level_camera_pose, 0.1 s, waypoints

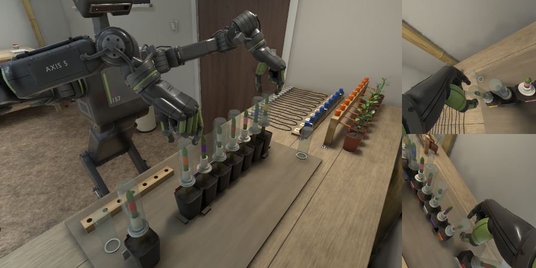R -49 264 424, 0 100 0, 97 0 -23, 26, tips 15 18 125, 15 74 126, 7 44 66, -10 42 59, -22 41 54. L 222 263 719, 0 100 0, -89 0 46, 26, tips 15 -17 125, 15 -73 126, 6 -44 66, -10 -41 60, -22 -40 54. Base. Camera 520, -2 51 86, 100 3 0
R488566356500600500597500477026t500500500i500500500m500500500r500500500l500500500 L555566430500600500411500546026t500500500i500500500m500500500r500500500l500500500 B500500500

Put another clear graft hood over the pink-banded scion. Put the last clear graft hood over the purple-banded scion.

R479559352500600500595500469031t500497500i500505500m500500506r500499505l500499504 L564559427500600500411500546032t500502500i500495500m500500506r500500504l500500503 B501500500
